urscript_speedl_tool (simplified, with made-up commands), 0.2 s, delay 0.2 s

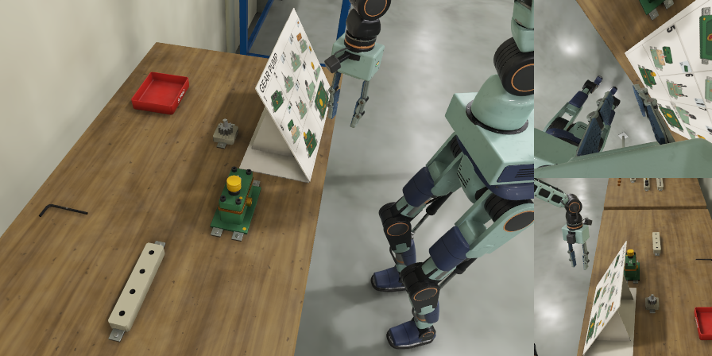R 207 631 823, 0 100 1, -85 -1 53, 46. Base. Camera 822, 3 72 69, 100 -3 0

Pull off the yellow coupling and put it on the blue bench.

speedl(in_tool([0.065, -0.028, -0.001, 0.03, 0.02, -0.74]), a=5)
rq_move(169)
set_base([0.000, 0.000, 0.00])
